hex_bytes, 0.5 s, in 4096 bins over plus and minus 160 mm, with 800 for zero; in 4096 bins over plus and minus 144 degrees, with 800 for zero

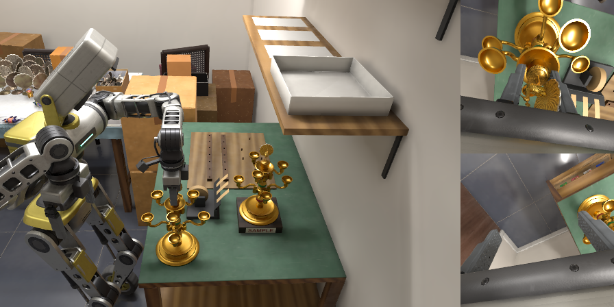R -342 618 582, 0 100 0, 21 0 98, 110. L -137 722 768, 0 100 -1, -7 1 100, 34. Base. Camera 966, 3 58 81, 100 -5 0

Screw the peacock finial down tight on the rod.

8008008008008008000008057F98027FF804A95C7A800800800
